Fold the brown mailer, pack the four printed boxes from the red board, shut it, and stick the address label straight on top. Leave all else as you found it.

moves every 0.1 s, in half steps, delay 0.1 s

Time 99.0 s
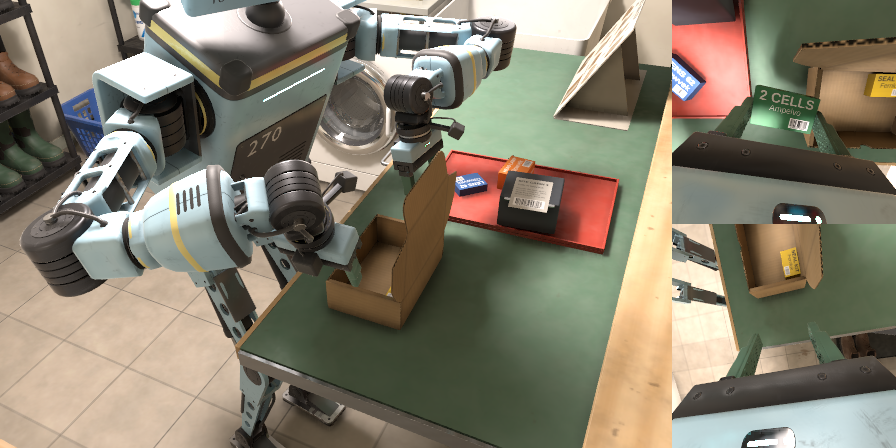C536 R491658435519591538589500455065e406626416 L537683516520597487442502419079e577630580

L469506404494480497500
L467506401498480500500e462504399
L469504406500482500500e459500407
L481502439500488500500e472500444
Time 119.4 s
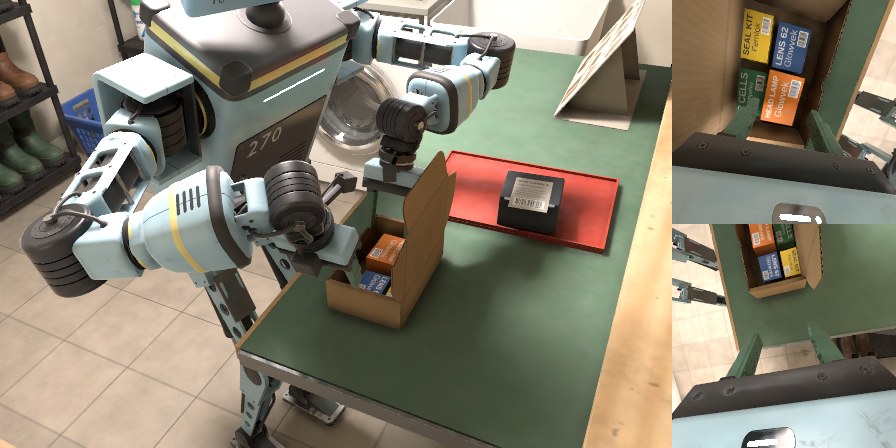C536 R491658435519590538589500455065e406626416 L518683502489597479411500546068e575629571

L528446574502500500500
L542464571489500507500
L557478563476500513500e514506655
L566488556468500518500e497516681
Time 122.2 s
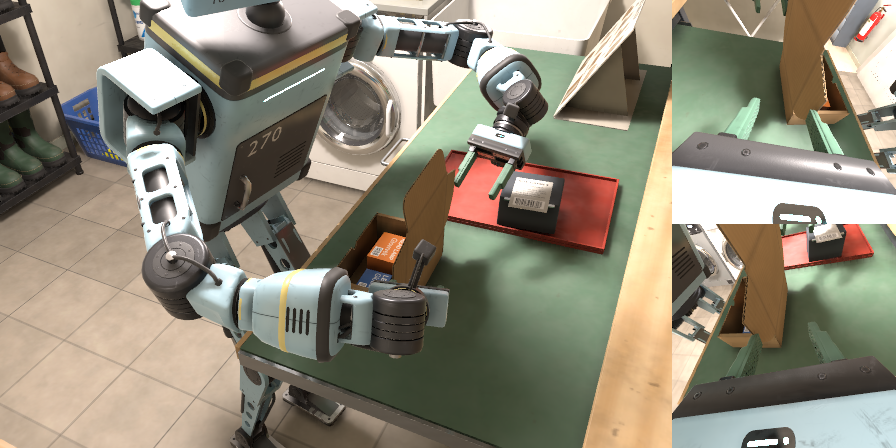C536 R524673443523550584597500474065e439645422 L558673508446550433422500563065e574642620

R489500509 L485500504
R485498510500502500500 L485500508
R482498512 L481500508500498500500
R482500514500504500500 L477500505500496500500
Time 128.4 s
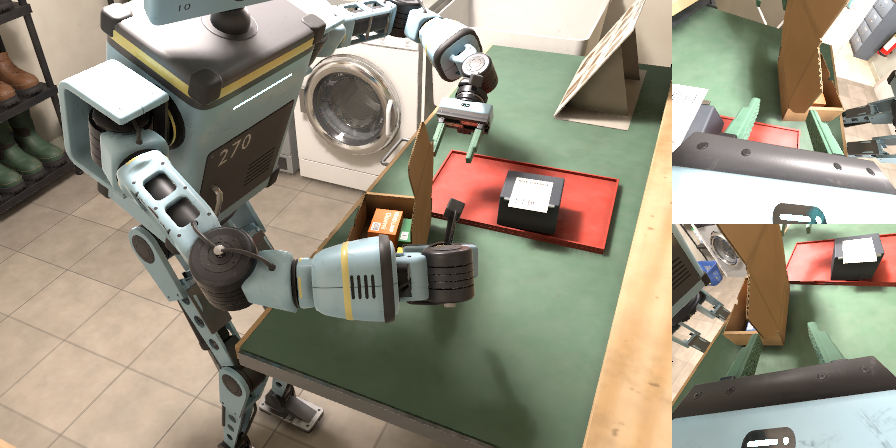C536 R533672463505550586600500495065e454645425 L553674543462550422410500544065e535631651

hold
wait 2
R503500508 L497498490
R504500519 L496498481
R504500519 L494500483
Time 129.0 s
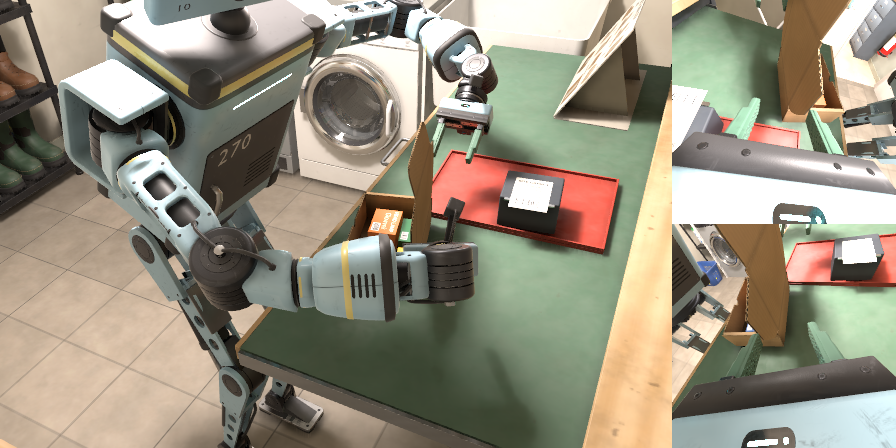C536 R534671465505550586600500495065e455646426 L553673541462550422410500544066e536632650

R500500514 L493502487
R496500514 L489502491
R492500513 L485502492
R488500515 L483500494
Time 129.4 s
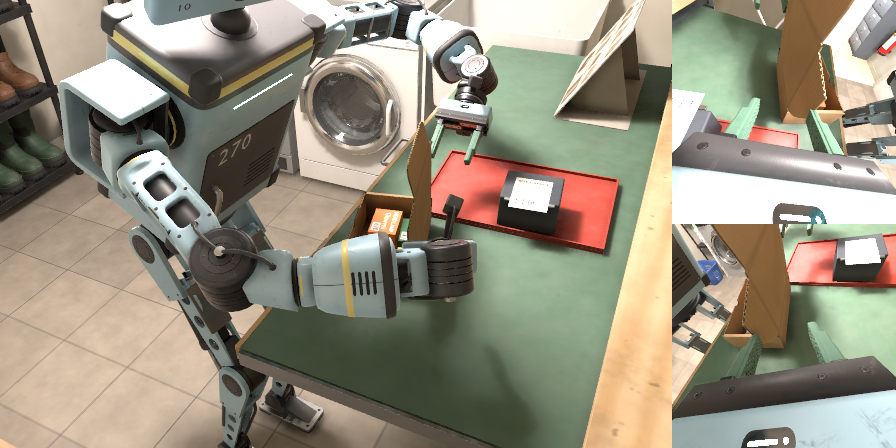C536 R532672466504551586600500495065e454646425 L551673541461551423411500545066e536632650

R488500515 L483500494
hold
R501500510 L495500493
hold
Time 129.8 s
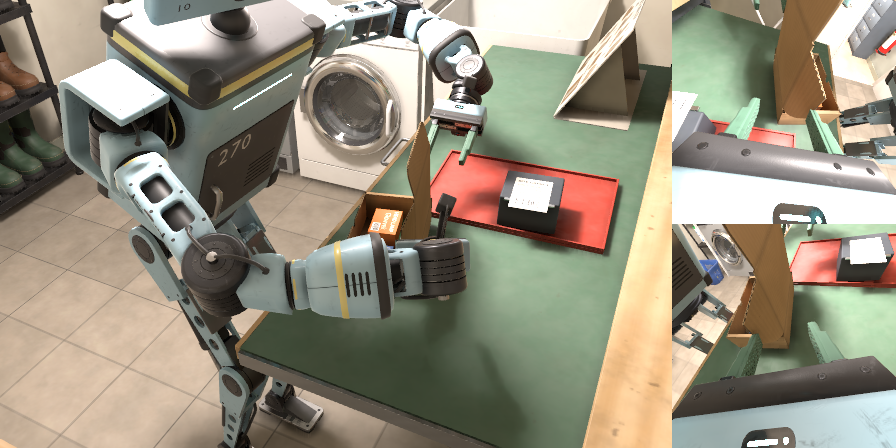C536 R530672467504551586600500496065e452647424 L549673541461551423411500545066e536632650

hold
R494500513502504500500 L487500492
R487500521502506500500e476504485 L477500491498494502500
R482500530500510500500 L472500485498488500500
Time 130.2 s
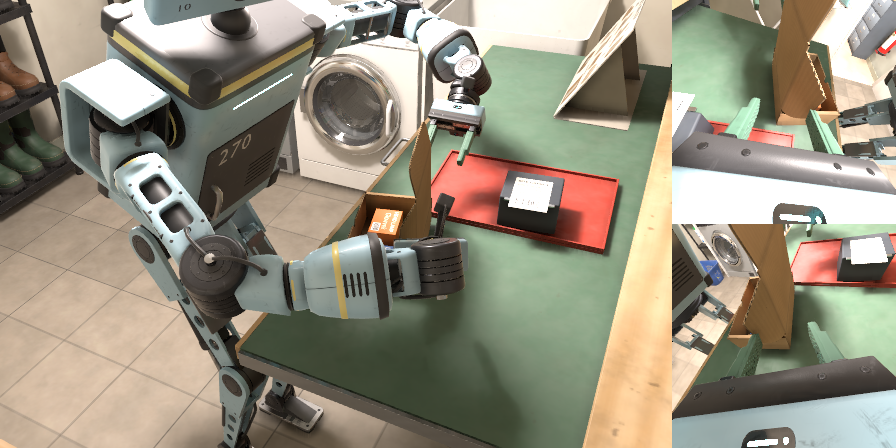C536 R528671469505550586600500493065e450647422 L546673540463550422410500543066e535631651

R486500537500516498500 L470502478500484500500
R495502546500520498500 L472504464502480500500
R504502555500522500489 L476504451500478500488
R509502557502520500500 L482500446500480500500
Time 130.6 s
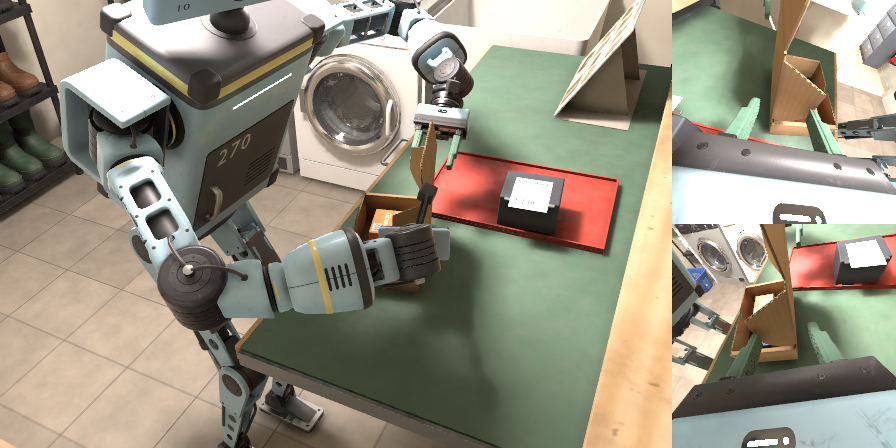C536 R527672478516551585598500482058e443650419 L541674533473550418405500532065e535632651

R512500554500516500469 L484500446500484500462
R511498546500510500500e508498503 L487498454
R510500535500504498460e511496505 L490500467500496500460
R506500521 L494500479
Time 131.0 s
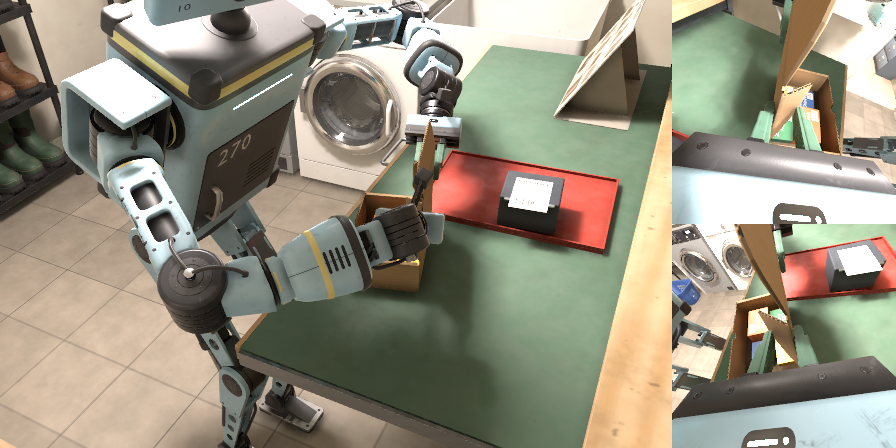C536 R530671488523550583596500474009e444650420 L538673523479550416403500524009e540636645

R503500508500500500500 L497500492
R503500506 L496500496
hold
hold
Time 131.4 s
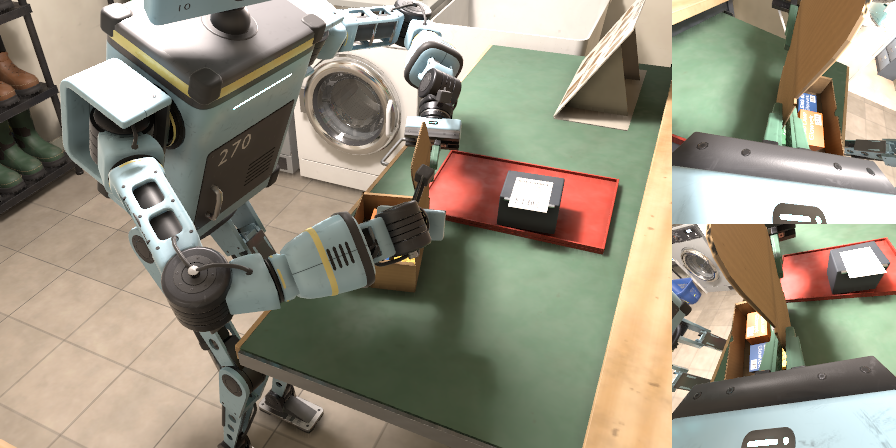C536 R529671488521550584597500476007e445650420 L538673523479550416403501525007e540636644

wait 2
L500500504500500502522
L504500515500500502540
L508500531500498502540
L510500548500498500540
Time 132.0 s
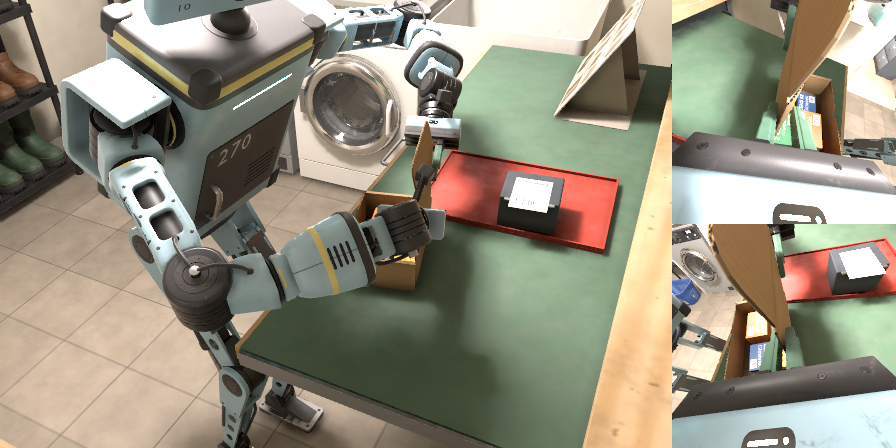C536 R530671489523550583596500474007e445650420 L539673526479550416403500525041e538634647

L510502566502500500527
L511500580506500499515
L515492590523500493500
L518480589542502489500
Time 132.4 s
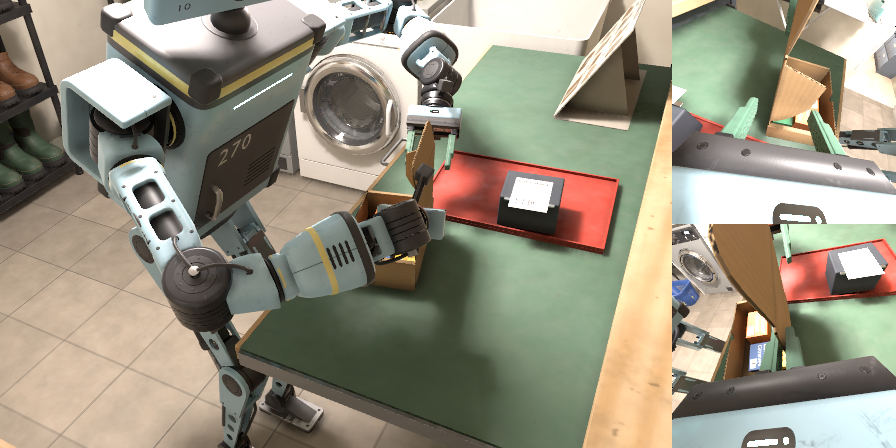C536 R530671489523550583597500474006e445650420 L541673540480554418403500524070e528624658

L507450557552502488500
L493420523552502488504
L488408503550500488500
L485406494548500488500e591526410
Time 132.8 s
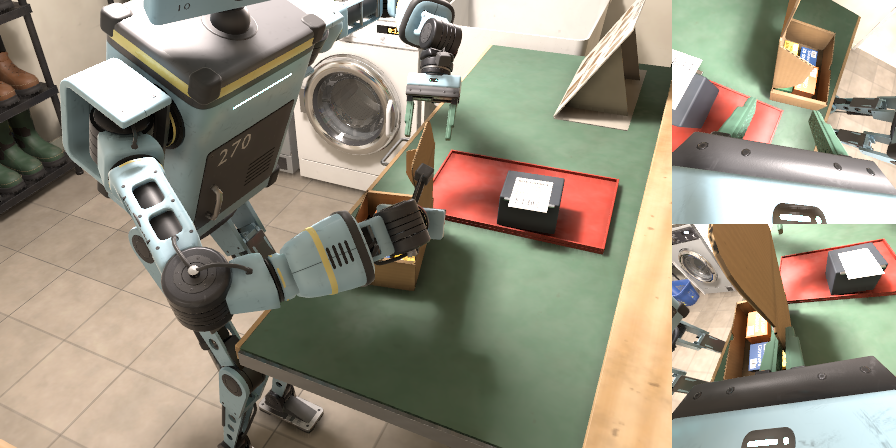C536 R530671489523550583597500474006e445650420 L541660551485581443403500525074e533624654

L480418478544500487500e603510375
L475426457544500487500e609494342
L471438438542500489500e591460327
L468448428538500488500e562430330
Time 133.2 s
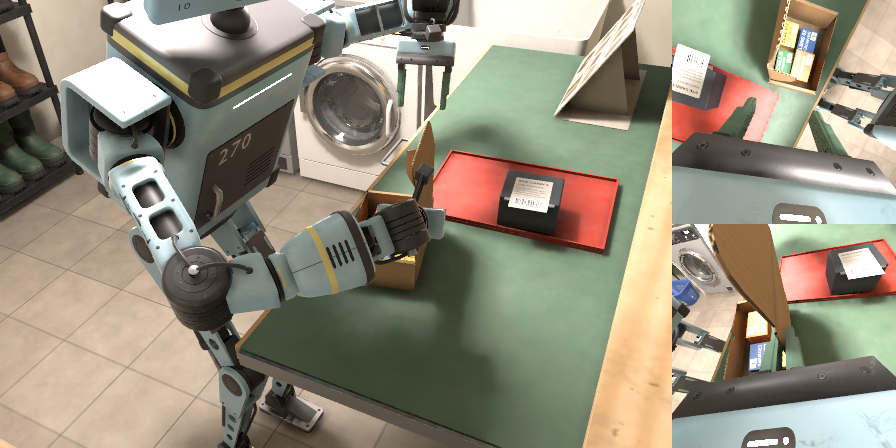C536 R530671489522550584597500474006e445650421 L536643544492596472403499525074e554622623

L478466447525500491500e529440387
L490488479
hold
L502500502
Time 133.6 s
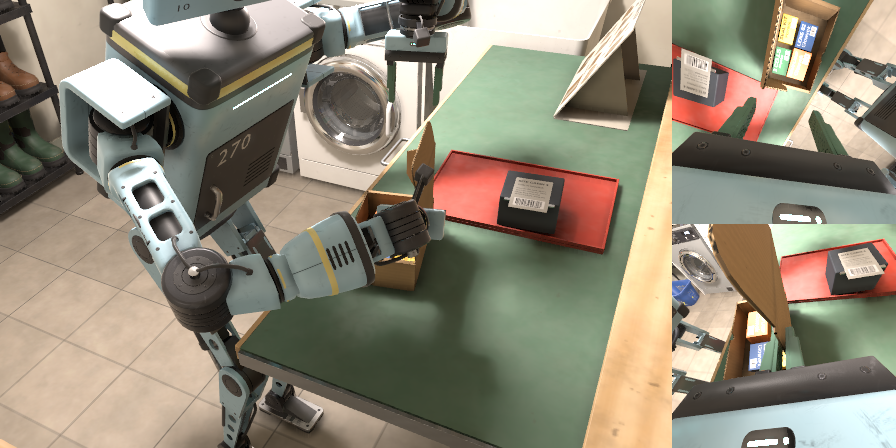C536 R530671489523550584597500474006e444650420 L533637536497599487403500524074e557614609

hold
hold
L524498465502500500495e503482476
L548496431506502499490e504464446
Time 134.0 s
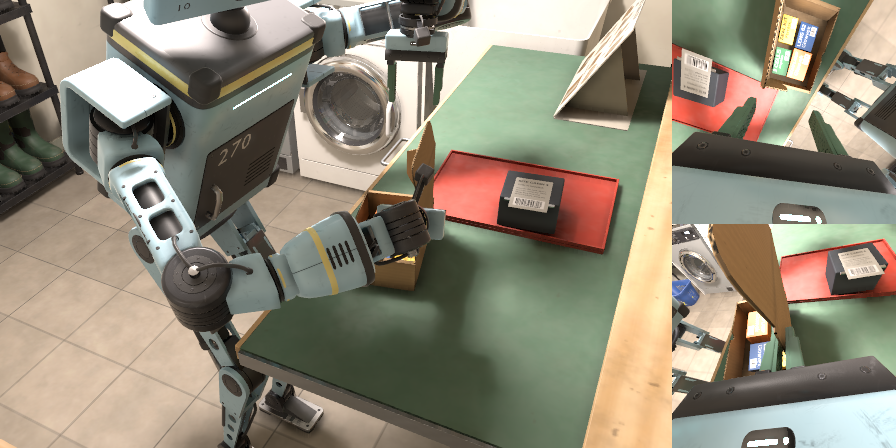C536 R530671489523550583597500474006e445650420 L535637533497599487403500524069e558613607

L556494418508504499500e502456434
L554496418506504499500e498462429
L544512419508502501500
L529528421512502503500
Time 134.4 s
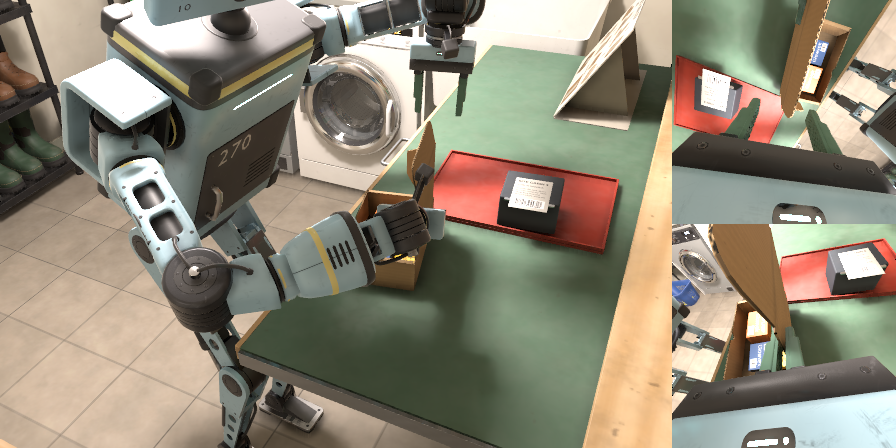C536 R530671489523550584597500474006e445650421 L545636517496600493404498527064e558606591

L518548420513502508500
L502552428513502510497
L484536462
L470512494500500498500
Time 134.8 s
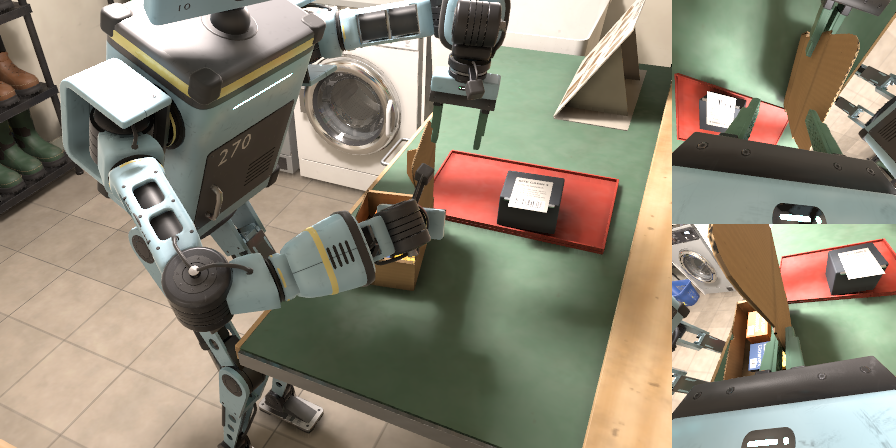C536 R530671489523550584597500474006e445650421 L548646502490599503404490527061e556610574

L462506512497500492500
L460514513495500487500
L461530509497500488500e503500512
R500500498500500502522 L463546510499500494500
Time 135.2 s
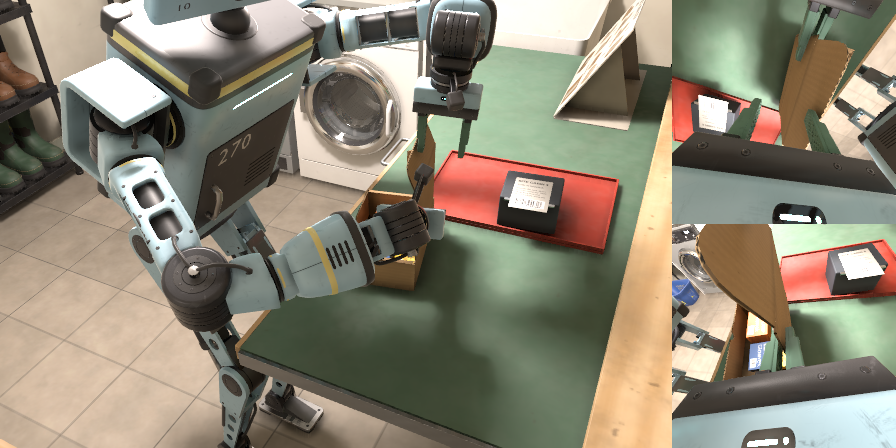C536 R530671489523550583597499474006e444650420 L539649504498600500404498527061e557609577

R499500490 L469560508502500504500
R498500480500500502540 L477562507505500511500
R491502461498500502530 L490540503503500508500
R479504443492502503528
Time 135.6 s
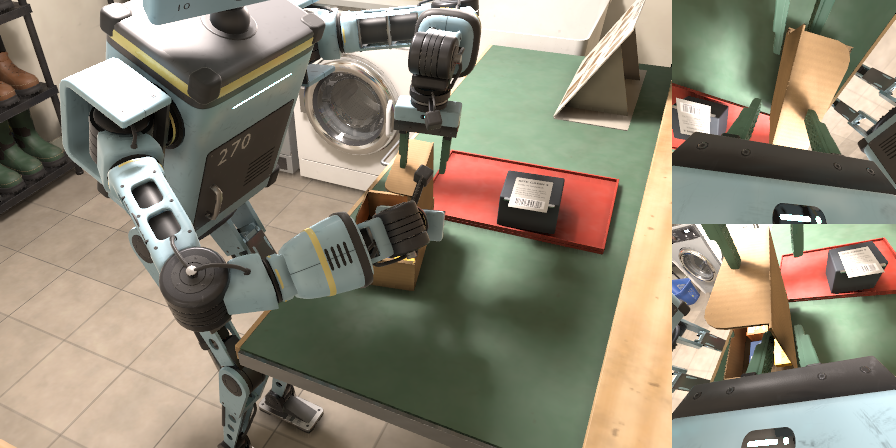C536 R529672486522551583597500474044e443650419 L533658505494600502404493527062e558615577

R462512433481502506500 L500506500
R447520437471500509497e457464469
R437534472454502513500e467452472
R434546514444502516500e490448483
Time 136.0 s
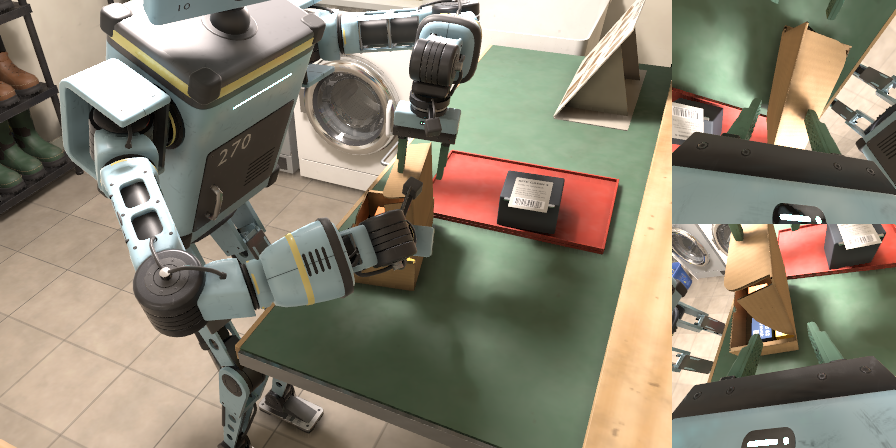C536 R519675473520566573596500473061e434643413 L533659505493600502404493527062e558615577

R439552535444502516500
R449554536450504514500 L498506500500500498477
R472552531471502509500 L477520507499500494500
R495544524492500503500 L454536513497500490483
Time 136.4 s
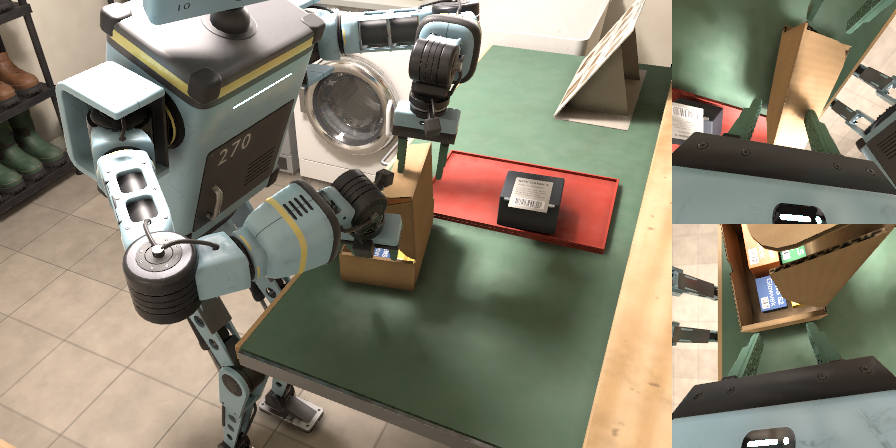C536 R507687481513590542596500471061e438637414 L532660506494600501404494527046e558616577

R503534512 L446540516496500481500
R502524504 L450538516495500475500
R500514500 L460538511492500469500e493492473
L471536509490500465500e492488467
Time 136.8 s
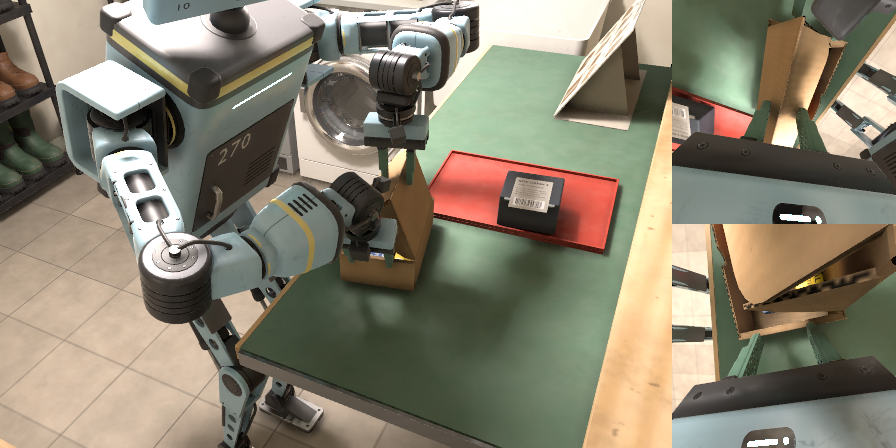C536 R507692483513590541596500471061e439640415 L520666509508600497404509527037e557615574

R500514498498500502500 L479534508490500463500
R500514498 L481534506490498463500
L485534504490498463500
L485536504491500461500e468484426
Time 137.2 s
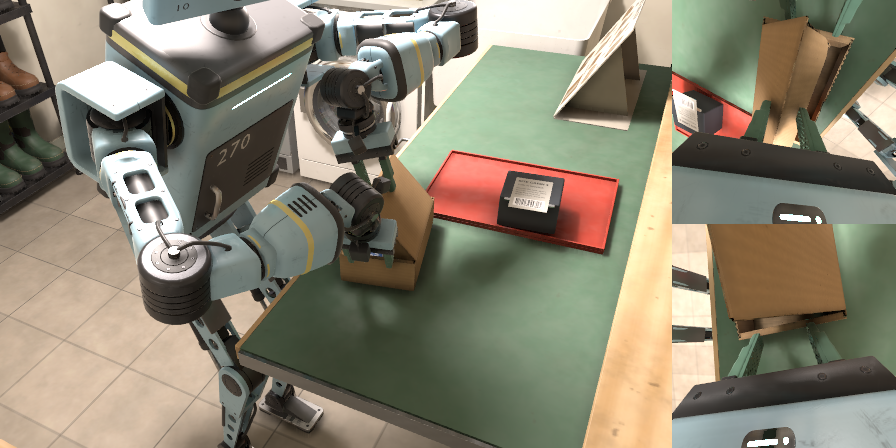C536 R507692483513590541596500471061e439640415 L513674511538592489411539525037e553614563

L487536505491500461500e456464416
L490536503490500463500e442458411
L494532501491500471500e443466423
L498528502494498479496e451480440
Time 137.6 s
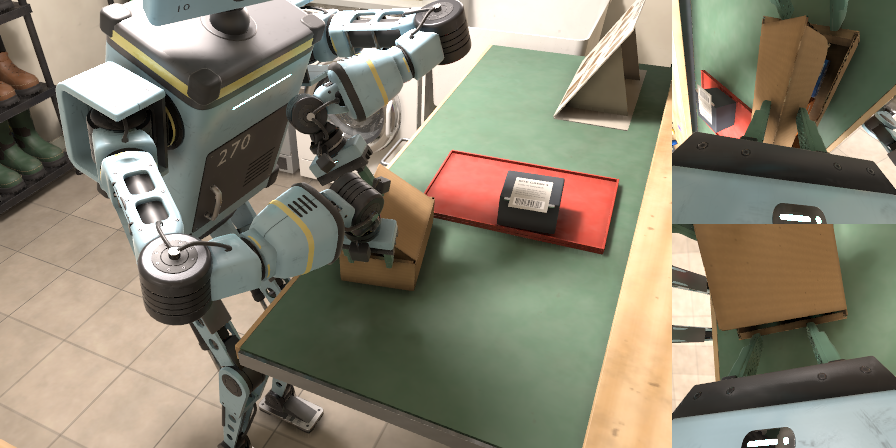C536 R507692483513590541596500471061e439640415 L509681512560578482425562521037e543606545

L496528502500498496500e477498471
L494528503505500513511
L489528505507500525500
L485524504511498529512
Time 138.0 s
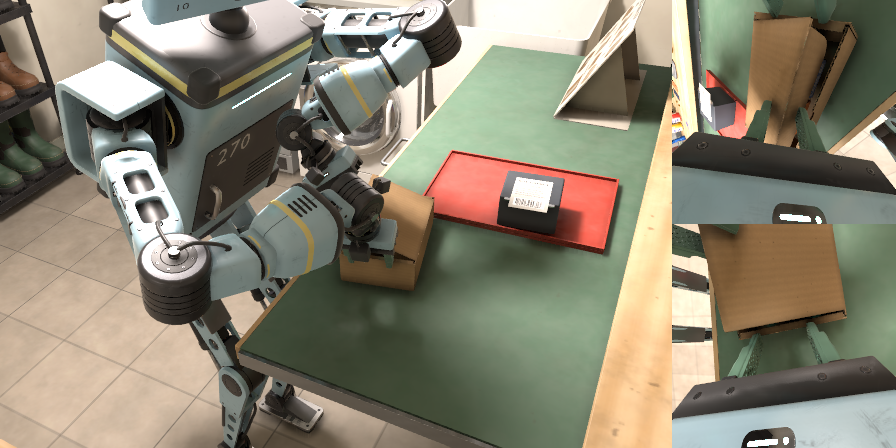C536 R507692483513590541596500471061e439640415 L507686513555582484421557522047e542608544

L483522504510498531500
L484522502510500533500
L486528502510500535500
L490530503508500531500
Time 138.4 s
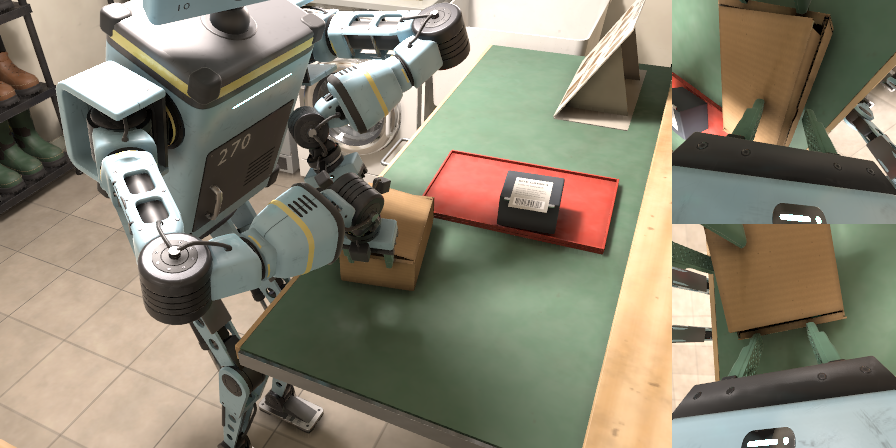C536 R507692483513590541596500471061e439640415 L503691514533594491410534526055e548613552

L496518502504500519500
L498506500501500508500
hold
hold
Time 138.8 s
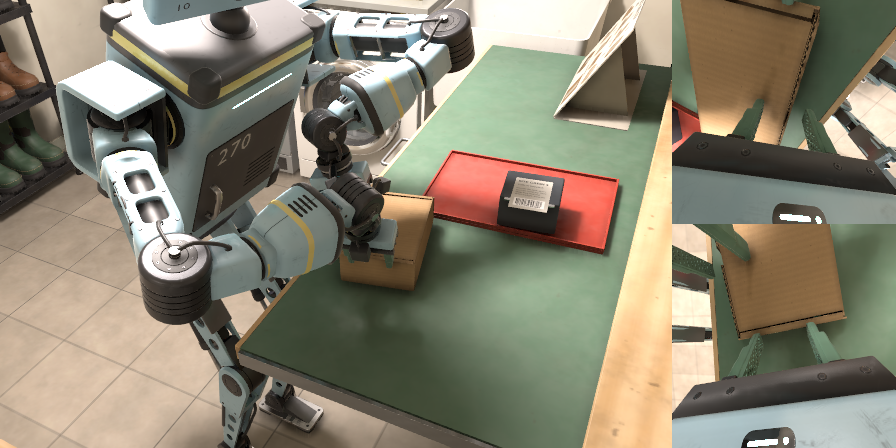C536 R507692483513590541596500471061e439640415 L502694514525597492407526526055e551615556

hold
R491478487496500502500 L510464519499502512497e516472548
R483442472494502501508 L522428539497502522500
R485420458494502501500e476446481 L540414539498492520495
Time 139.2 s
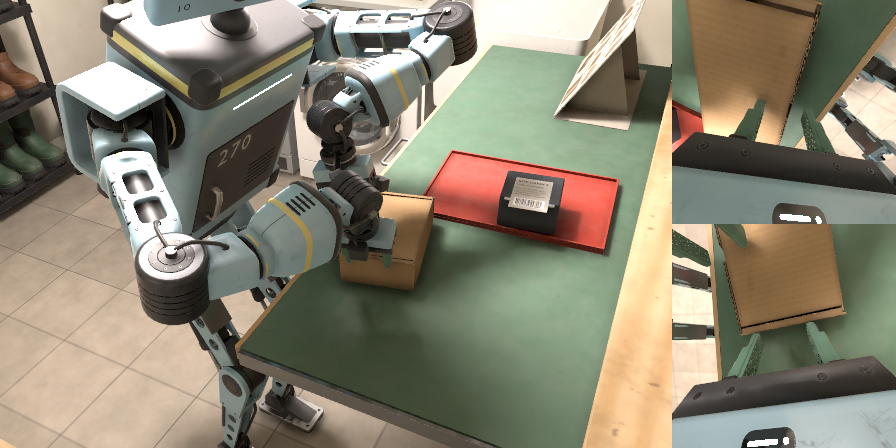C536 R505684479512591539595500470069e437636413 L506683519515598491405517526047e554610567

R486424444492500503507 L557424525501480512488
R491428437492500503500 L578444501506466499500
R493434437492500503500 L597464481512452487492
R495460461 L604478472514446482500e490472481
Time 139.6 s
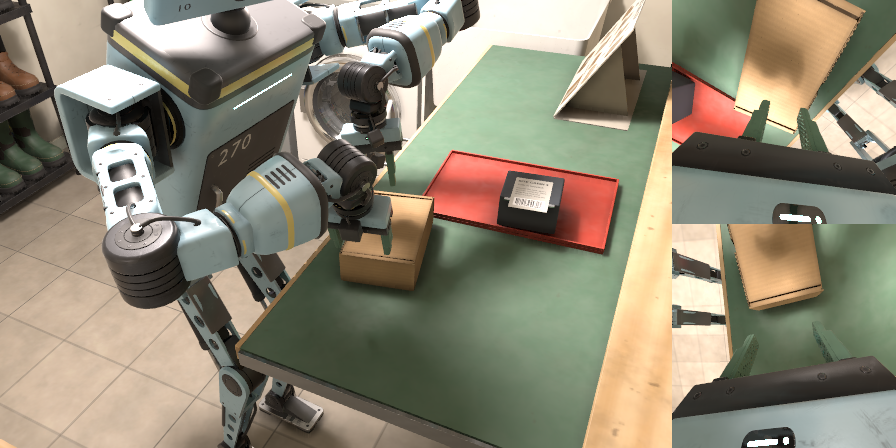C536 R503669466511594533595499470076e432626410 L524672519519598501402519498032e556603581

R497488488498500502500 L604482470515446478495
R500500500 L604486472515446478500
L602492472515444478497
L602498470515444476500
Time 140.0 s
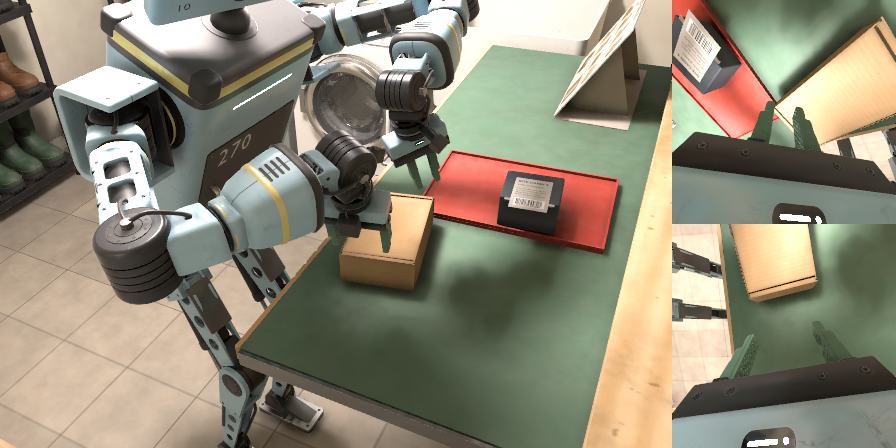C536 R503668466510594532595500470076e431625410 L546669513529593522415536462024e554600573

L602502470515444476500e482508433
L598508471515446478500e480514433
L594512471515448478500e476526429
R500500500 L584514474513454479500e474534426
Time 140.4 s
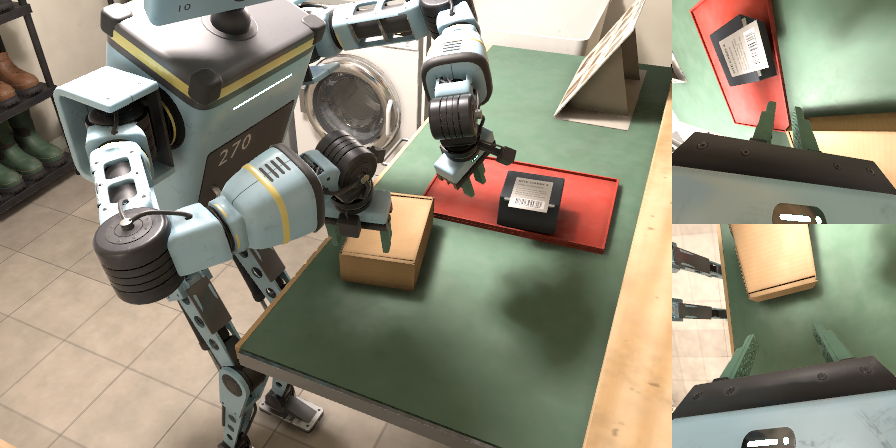C536 R503668466511594532595500470076e431625410 L565670507530586542439551440024e550604558

L573514476510460481500e472536432
L565516481510464483500
L561532493508468485500
L555552509508474487500
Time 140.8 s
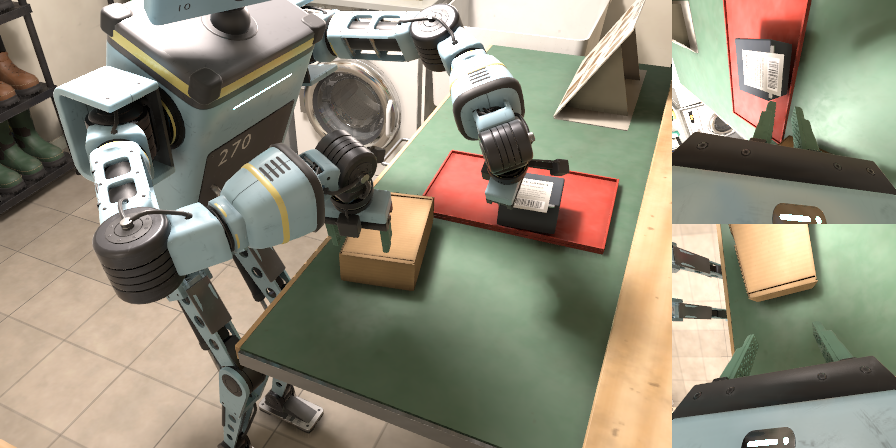C536 R503668466510594532595500470076e431625410 L582676504524578557467562429024e544614544

L535540510505486491500
L514518504
hold
hold
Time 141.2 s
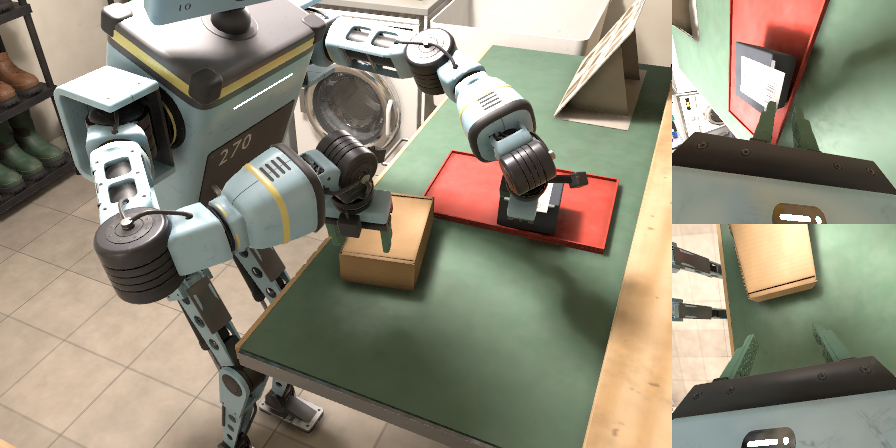C536 R503668466511594532595500470076e431625410 L585680506524577560471564429024e542619541

L500500500500500500500
hold
L502504502
L505522513
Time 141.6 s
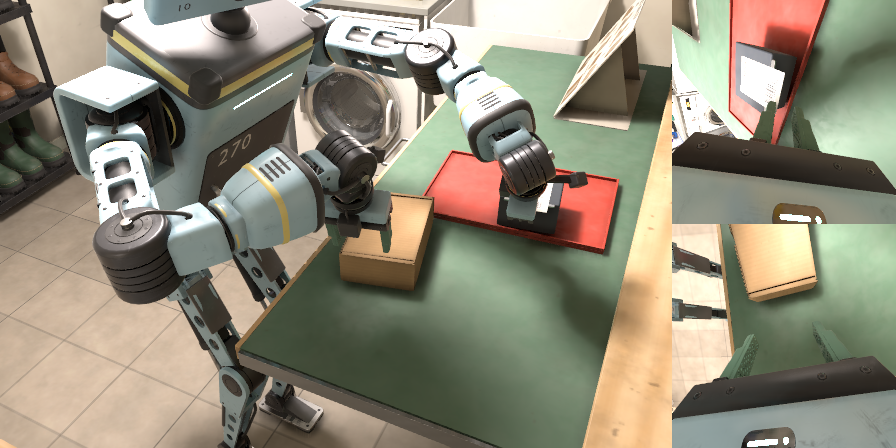C536 R503668466510594533595500470076e431625410 L585680506524577559471564429024e542620541

L509540527500498500500
L514534538
L513518540
L512504534
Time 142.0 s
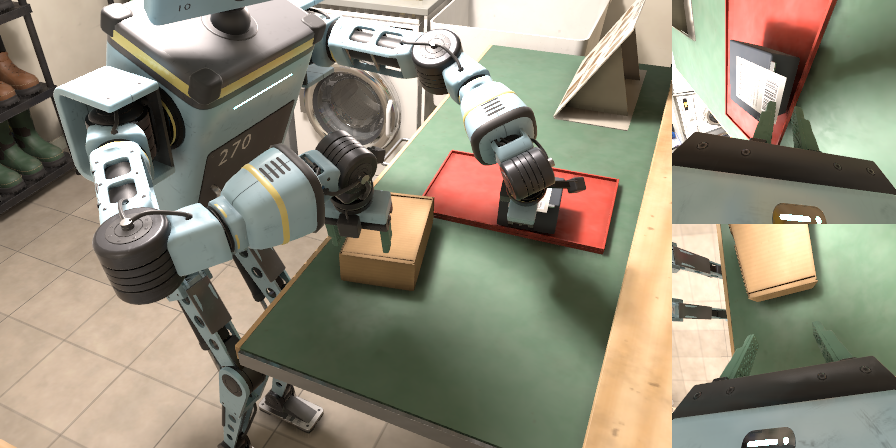C536 R503668466510594533595500470076e431625410 L587686513524577560472564429024e546621548

L511498527e515488524
L508494517e508486515
L505492511e505490509
L502494504e502494504
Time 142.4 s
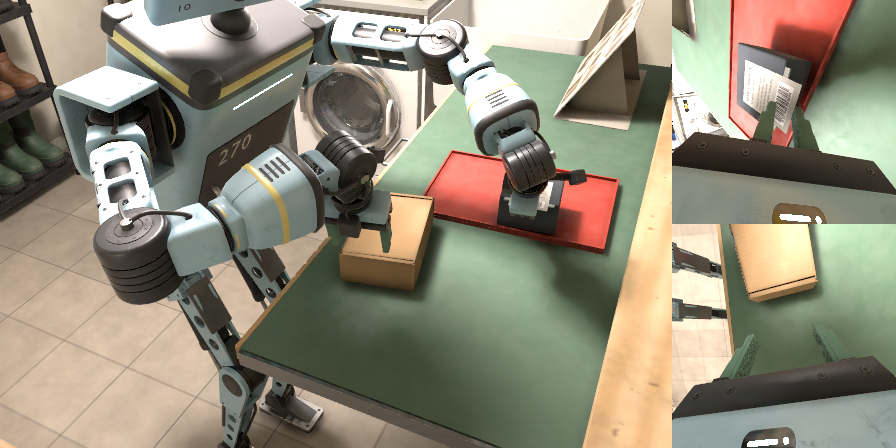C536 R503668466510594533595500470076e431625409 L589685517524577559472564429024e549619552

hold
hold
L502500502500500500476
hold
